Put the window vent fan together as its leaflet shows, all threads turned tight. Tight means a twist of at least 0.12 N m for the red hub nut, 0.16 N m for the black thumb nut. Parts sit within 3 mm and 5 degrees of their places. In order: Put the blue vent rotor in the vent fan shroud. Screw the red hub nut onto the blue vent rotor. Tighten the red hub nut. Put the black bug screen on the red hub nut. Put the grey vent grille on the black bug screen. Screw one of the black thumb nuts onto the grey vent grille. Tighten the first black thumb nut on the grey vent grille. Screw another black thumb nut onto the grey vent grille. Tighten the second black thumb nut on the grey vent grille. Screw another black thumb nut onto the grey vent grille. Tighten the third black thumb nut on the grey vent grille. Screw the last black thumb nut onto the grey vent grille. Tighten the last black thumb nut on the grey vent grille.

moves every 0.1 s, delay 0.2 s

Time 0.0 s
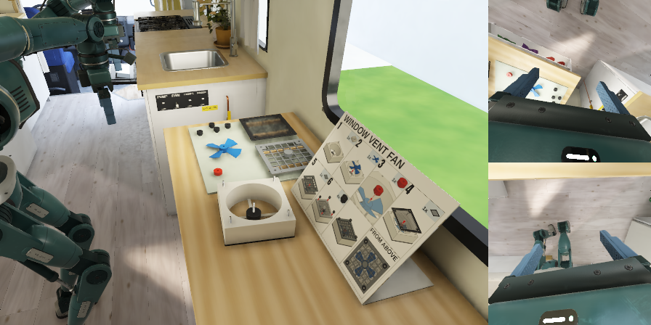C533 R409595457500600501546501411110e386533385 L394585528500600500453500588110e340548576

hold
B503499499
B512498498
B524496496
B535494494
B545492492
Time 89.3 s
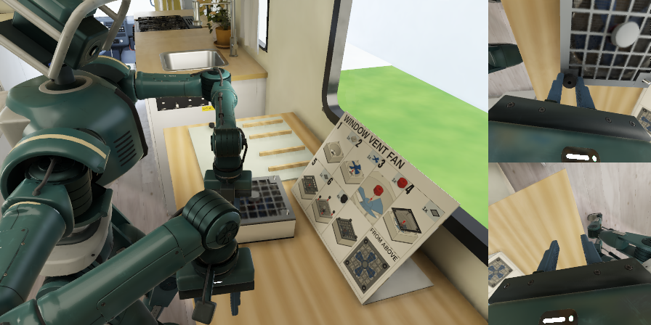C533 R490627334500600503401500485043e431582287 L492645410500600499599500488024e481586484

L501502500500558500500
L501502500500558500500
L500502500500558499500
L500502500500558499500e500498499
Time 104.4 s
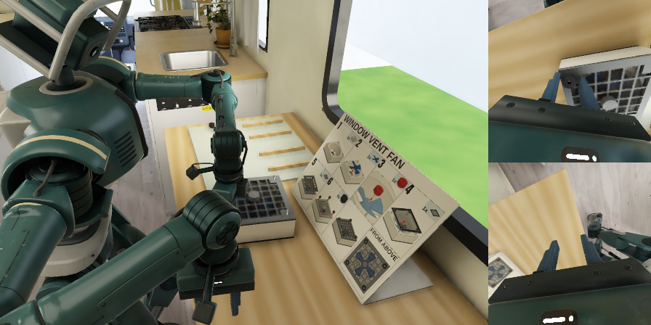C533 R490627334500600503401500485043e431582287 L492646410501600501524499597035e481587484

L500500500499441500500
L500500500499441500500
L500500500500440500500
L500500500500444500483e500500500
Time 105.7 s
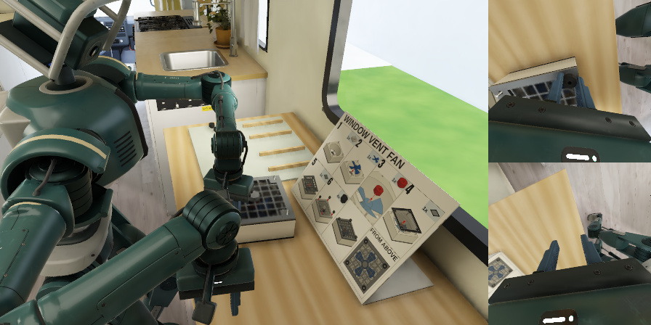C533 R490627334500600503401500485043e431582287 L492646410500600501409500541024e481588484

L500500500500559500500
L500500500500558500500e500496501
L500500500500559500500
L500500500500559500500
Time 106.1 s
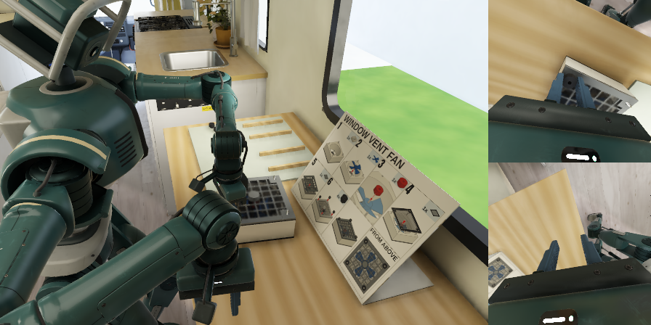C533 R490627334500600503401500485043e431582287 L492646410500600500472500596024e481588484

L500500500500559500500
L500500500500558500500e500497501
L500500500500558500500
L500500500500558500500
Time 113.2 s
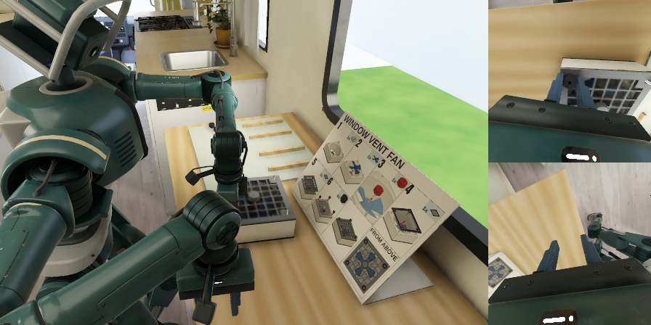C533 R490627334500600503401500485043e431582287 L492646410501600501513499599025e481587484

L500500500500557500500
L500500501500557500500
L500500501500557500500e500497501
L500500501500557500500
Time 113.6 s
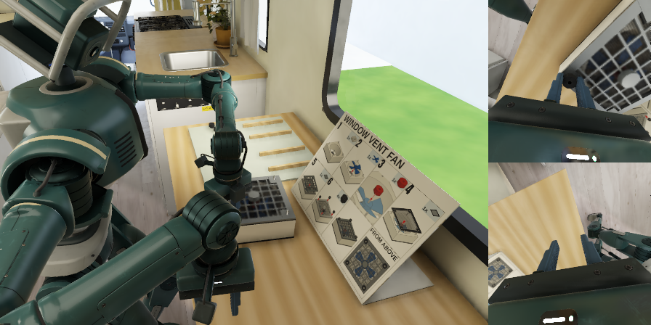C533 R490627334500600503401500485043e431582287 L492646410501600500583499556025e481587484

L500500501500557500500
L500500501500557500500
L501500501500557500500e500497501
L501500501500557500500
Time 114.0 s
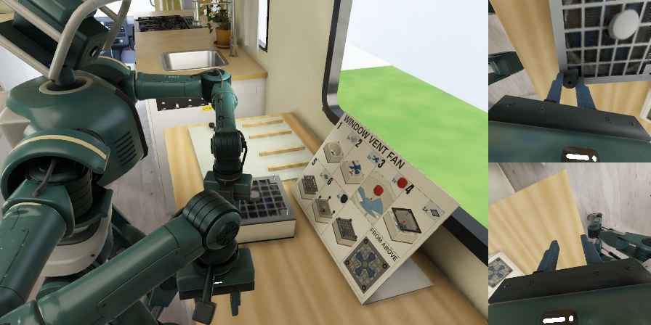C533 R490627333500600503401500485043e431582287 L492646410500600500597499475025e481586484

L501501501500557499500
L501501501500557499500
L501501500500557499500e500499500
L501501500500555499500
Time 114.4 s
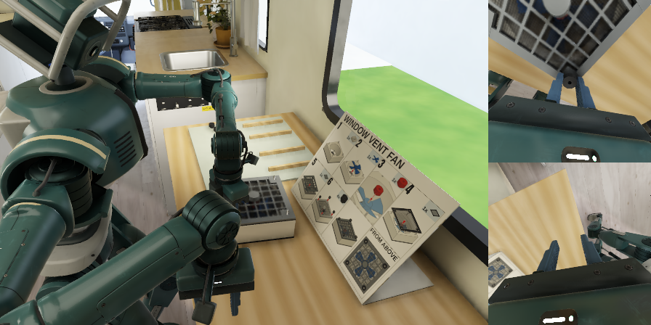C533 R490627334500600503401500485043e431582287 L492646410500600499545499411025e481586484

L501501500500546499500
L501501500500534500500
L499500500500519500500
L499500501500507500500
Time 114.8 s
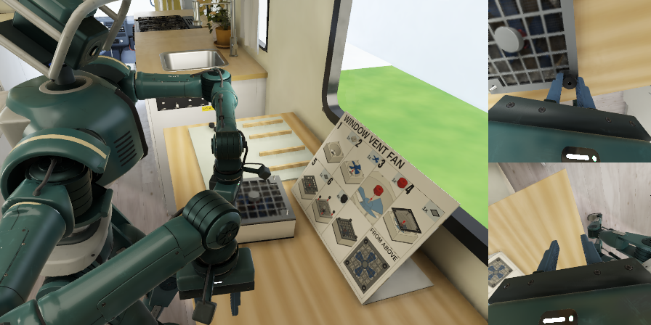C533 R490627334500600503401500485043e431582287 L492647410500600500475500403025e481586484

hold
hold
L499500501500507500500
L499500501500515500500
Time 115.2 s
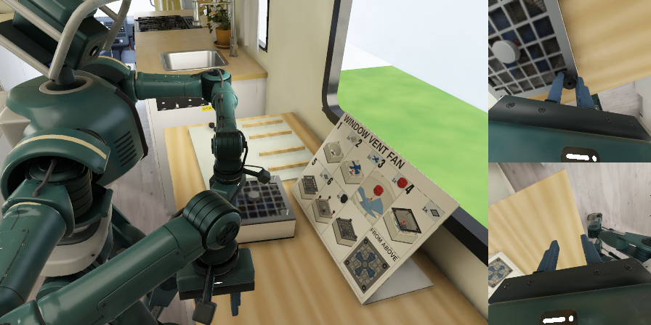C533 R490627333500600503401500485043e431582287 L492647410500600500464500407023e481586484

L499500501500519500500e500498501
L500500501500519500500
L500500501500512500500
hold
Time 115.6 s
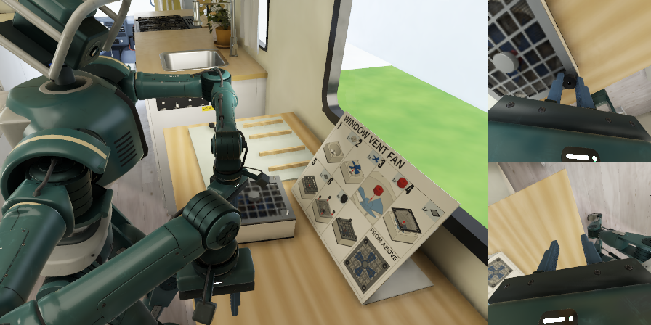C533 R490627333500600503401500485043e431582287 L492647410500600499445500416024e481586484

hold
L500500500501501500515
L500498500
L499489501
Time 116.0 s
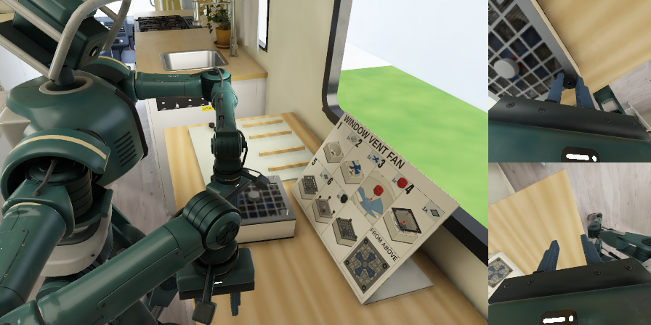C533 R490627333500600503401500485043e431582287 L492647410500600499440500420023e481586484

L499480505500496500500
L497480521500476500500e497487522
L494486539500454501504e493488540
L492494553500443500500
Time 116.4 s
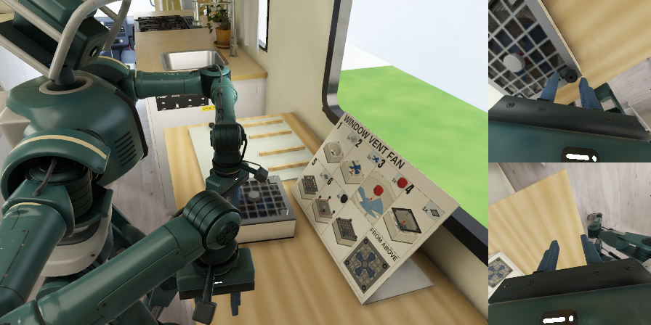C533 R490627333500600503401500485043e431582287 L492641412500600500445500417038e481584485

L491501560500442500500
L490504563500441501500
L490504563500441501500e470499557
L490504564500441501500
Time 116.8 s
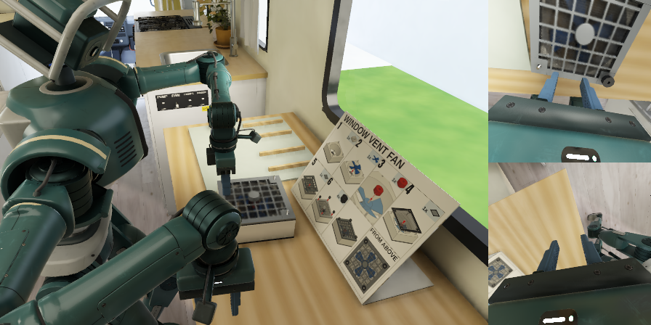C533 R490627334500600503401500485043e431582287 L488639435501600500524499403042e475581506

L490504564500441501500
L490506564501441501500
L490507564501441501500
L490507563500442500500e444502539
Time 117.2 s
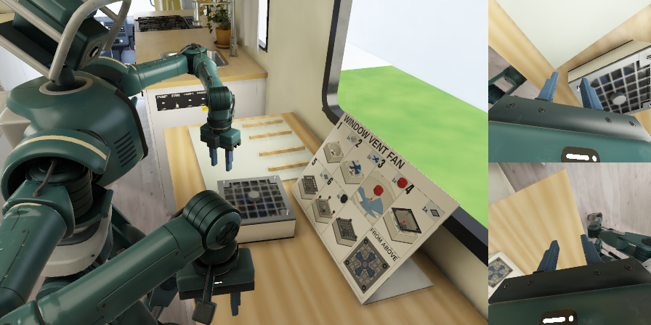C533 R490627334500600503401500485043e431582287 L484640459500600499585499447042e460581530

L490508563500442500500e443502532
L491508562501442501500e445504525
L491508562500442501500e445504519
L491508563500442500500
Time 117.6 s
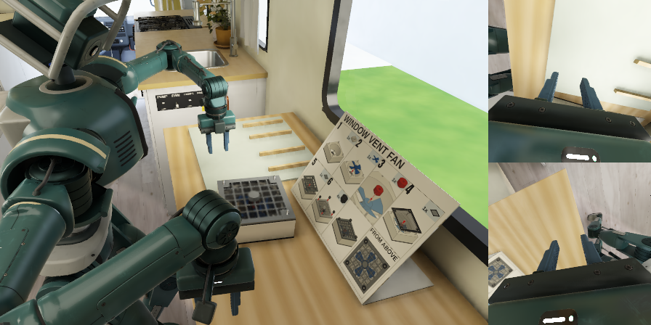C533 R490627334500600503401500485043e431582287 L479644490501600499591500542042e436583548

L490507563501442500500
L490508563501442501500
L491508562500442500500
L491508563500442500500
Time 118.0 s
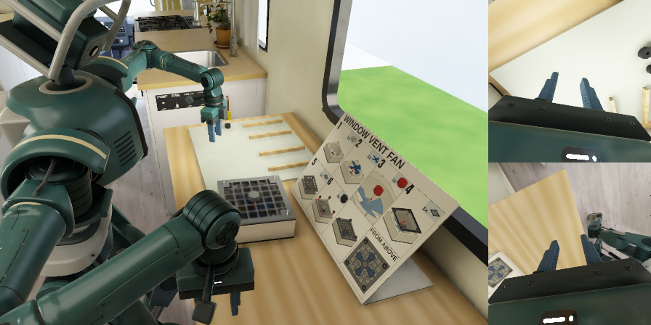C533 R490627334500600503401500485043e431582287 L475647517501600500526500596042e412585554

L491507562500442500500
L491507559500442500500
L492506554501442500500
L493505546501442500500
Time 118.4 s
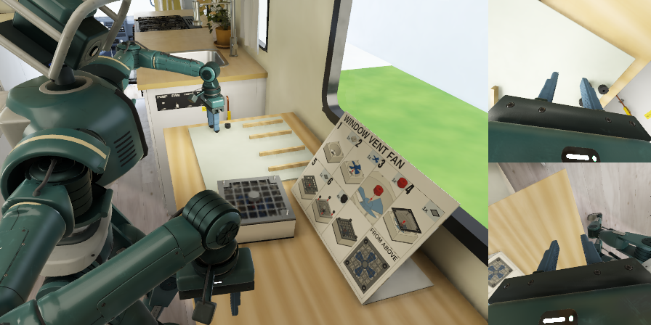C533 R490627334500600503401500485043e431582287 L470651544501600499443501582042e398585554

L495505538501446500500
L496504529500466500500
L497502520500488500500
L498501510
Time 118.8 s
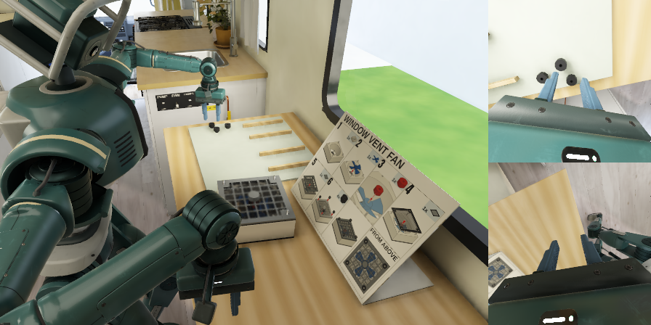C533 R490627334500600503401500485043e431582287 L467653563500600501401500515042e394585554

hold
hold
hold
hold
L500506500500500500493
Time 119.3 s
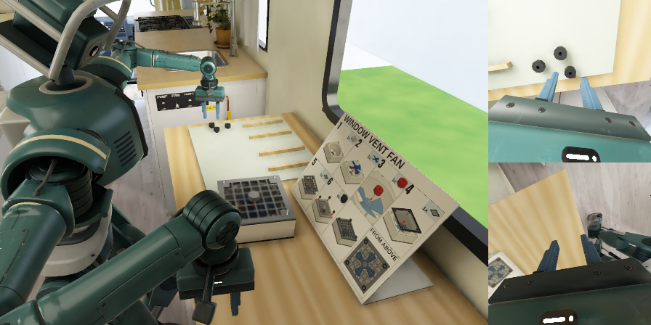C533 R490627334500600503401500485043e431582287 L467653567500600501401500511042e394585554

L499513499
L499517499
L500517499
L500514500
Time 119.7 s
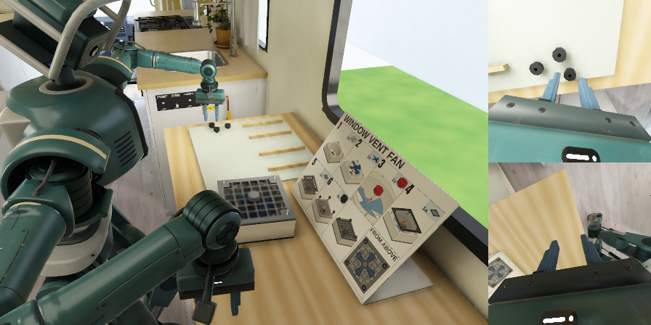C533 R490627334500600503401500485043e431582287 L466657567500600501401500511035e394585554

L500509500
L500504500
hold
hold
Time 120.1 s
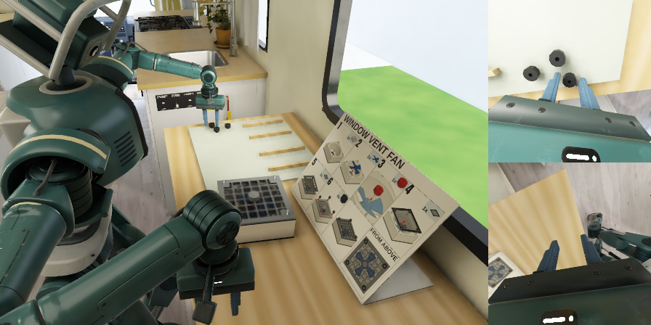C533 R490627334500600503401500485043e431582287 L466662567500600501401500511035e395586554

L500500500500500500482
hold
hold
hold
hold
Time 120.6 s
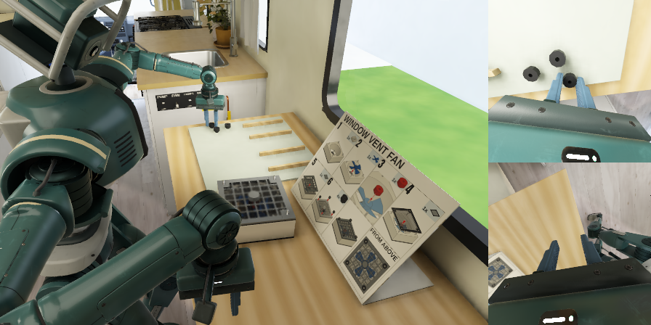C533 R490627334500600503401500485043e431582287 L466662567500600501401500512024e396586554

hold
L500491499
L500481496500500500490
L503474485
L505474471
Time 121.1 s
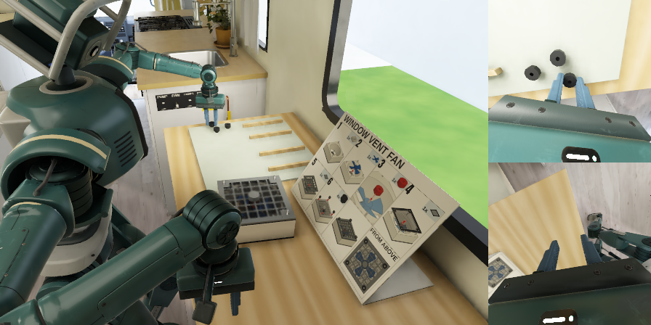C533 R490627334500600503401500485043e431582287 L466660566500600501401500512024e395586554

L507481457
L508489448
L510493443499500501500
L510493442
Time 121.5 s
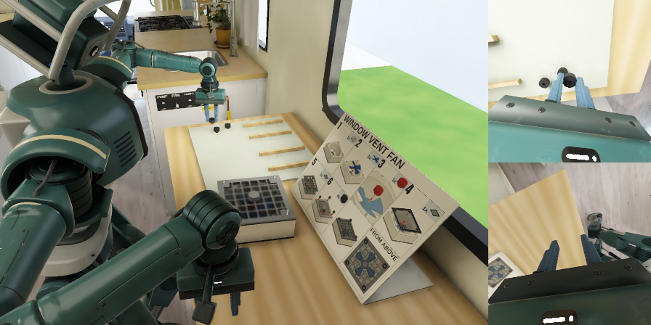C533 R490627334500600503401500485043e431582287 L468651555500600501401500511023e394585554

L510493442
L509493443
L509493443e535500499
L510493442e539499497
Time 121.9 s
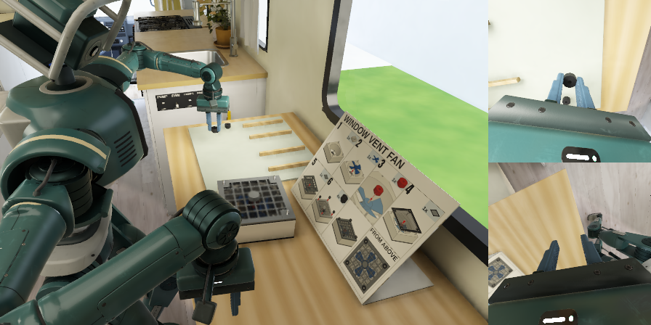C533 R490627334500600503401500485043e431582287 L473647527500600501401500512023e403586555

L510492442e543500494
L509493443499499500500e547501489
L510493443e550499485
L510493443
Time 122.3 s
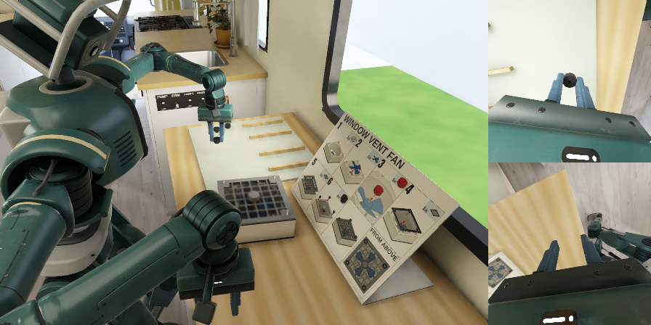C533 R490627334500600503401500485043e431582287 L477644505500600501401500512023e420586553

L509492443
L509493444
L509494446
L509495450
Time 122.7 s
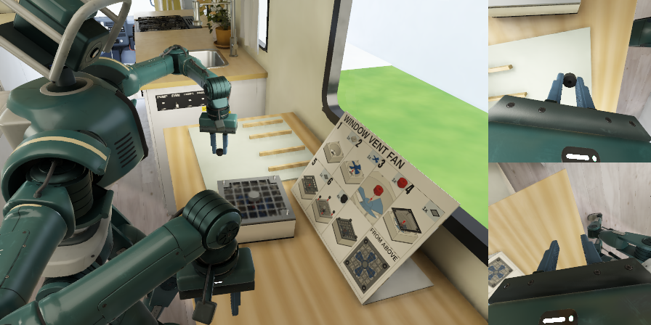C533 R490627334500600503401500485043e431583287 L482641478500600500401500511023e442586544

L507497458
L505499465
L504502475
L503504483
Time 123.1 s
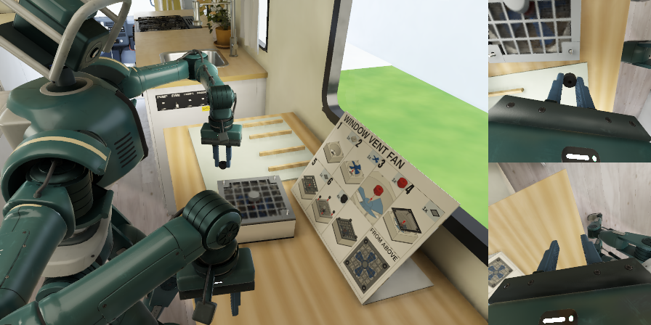C533 R490627333500600503401500485043e431583287 L485639457500600500401500511023e460586530

L502503492
L501501498
hold
hold
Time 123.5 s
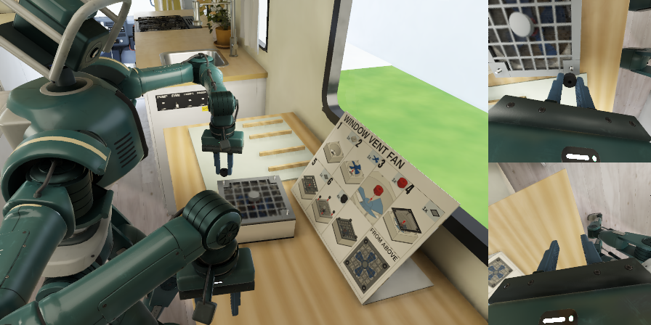C533 R490627334500600503401500485043e431583287 L486640451500600500401500511023e466587523

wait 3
L499500499
L499501497
L499502495
L499503495
L499503495
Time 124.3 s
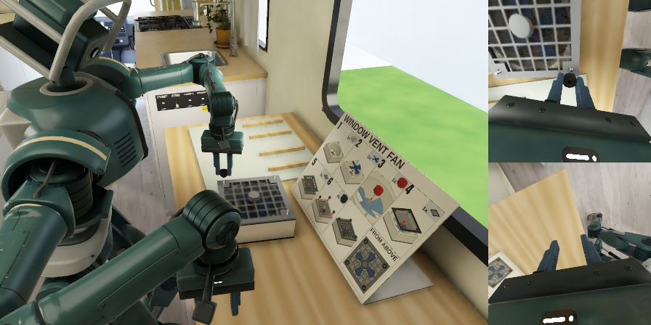C533 R490627334500600503401500485043e431583287 L486640450500600500401500511023e466587523

L499503496
L499504498
L499505499
L500506500
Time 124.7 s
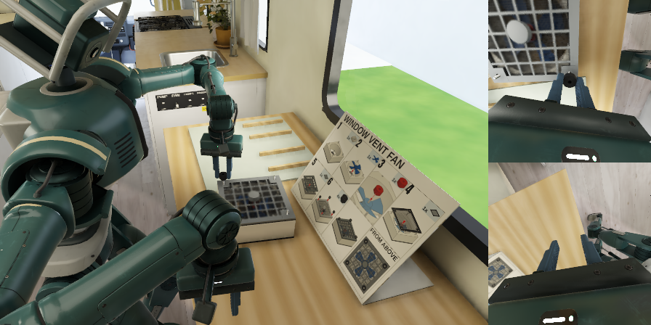C533 R490627334500600503401500485043e431583287 L486642448500600500401500511023e467588521

L500506500
L500506500e500500499
L500504500e500498500
hold
